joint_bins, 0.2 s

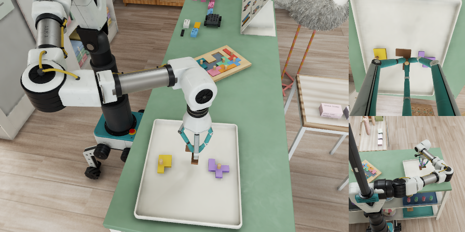R joints 61 71 -68 103 79 -85 52, 519 -467 902, 0 0 -100, 93 -37 0, 7, tips 0 -10 198, 8 5 199, -9 5 199. Torso joints 411. Base. Camera 573 -977 1660, -15 65 -75, 98 19 -3

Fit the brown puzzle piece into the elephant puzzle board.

131 120 128 145 126 120 107 7 128 128 128 128 128 128 128 128 128 128 128 128 128
